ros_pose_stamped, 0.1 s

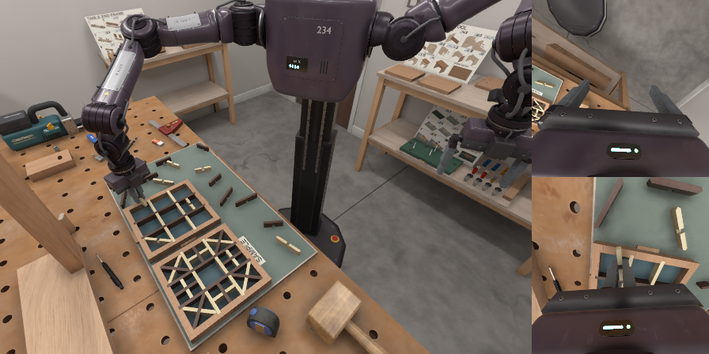R 518 -416 72, 0 0 -100, -97 23 0, 7. L 330 432 291, 0 0 -100, 0 100 0, 110. Base. Camera 906 192 702, -67 -29 -68, -38 92 -2
right_pose: {position: {x: 0.5178, y: -0.4163, z: 0.0718}, orientation: {x: 0.622, y: -0.783, z: 0.000, w: 0.001}}
right_gripper: {position: 0.0073}
left_pose: {position: {x: 0.3299, y: 0.4322, z: 0.2907}, orientation: {x: 0.000, y: -1.000, z: 0.000, w: 0.002}}
left_gripper: {position: 0.1100}
base: {forward: 0.0000, left: 0.0000, turn_left: 0.000}

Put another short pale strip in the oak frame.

right_pose: {position: {x: 0.5464, y: -0.3786, z: 0.0719}, orientation: {x: 0.576, y: -0.817, z: 0.000, w: 0.001}}
right_gripper: {position: 0.0003}
left_pose: {position: {x: 0.3297, y: 0.4324, z: 0.2906}, orientation: {x: 0.000, y: -1.000, z: 0.001, w: 0.001}}
base: {forward: -0.0002, left: 0.0000, turn_left: 0.000}
